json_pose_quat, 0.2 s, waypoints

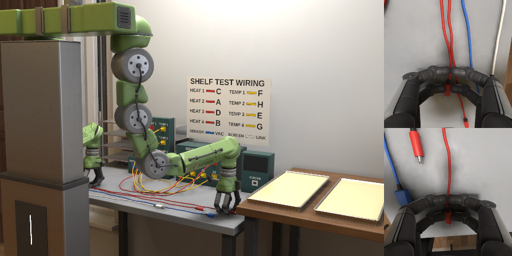R 394 -405 797, 0 0 -100, 100 -9 0, 0, tips 19 -7 130, 18 6 130, -18 11 129, -18 -11 130. L 391 270 798, -7 1 -100, -97 23 7, 0, tips 18 11 129, 18 -3 131, -18 -10 129, -18 11 130. Base. Camera -1042 -1033 1351, 87 47 -14, 48 -88 1
{"right": {"position": [0.394, -0.405, 0.797], "rotation": [0.002, -0.738, -0.675, -0.001], "gripper": 0.000, "thumb": [0.019, -0.007, 0.130], "index": [0.018, 0.006, 0.130], "middle": [-0.018, 0.011, 0.129], "ring": [-0.018, -0.011, 0.130]}, "left": {"position": [0.391, 0.270, 0.798], "rotation": [0.023, 0.620, -0.784, -0.026], "gripper": 0.000, "thumb": [0.018, 0.011, 0.129], "index": [0.018, -0.003, 0.131], "middle": [-0.018, -0.010, 0.129], "ring": [-0.018, 0.011, 0.130]}, "base": [0.000, 0.000, 0.000]}

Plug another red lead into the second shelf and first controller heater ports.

{"right": {"position": [0.396, -0.403, 0.809], "rotation": [0.002, -0.729, -0.685, 0.000], "gripper": 0.001, "thumb": [0.019, 0.001, 0.125], "index": [0.018, -0.008, 0.121], "middle": [-0.018, -0.002, 0.122], "ring": [-0.018, 0.003, 0.122]}, "left": {"position": [0.392, 0.269, 0.806], "rotation": [0.023, 0.616, -0.787, -0.027], "thumb": [0.018, 0.003, 0.125], "index": [0.018, 0.010, 0.121], "middle": [-0.018, 0.003, 0.122], "ring": [-0.018, -0.002, 0.122]}}
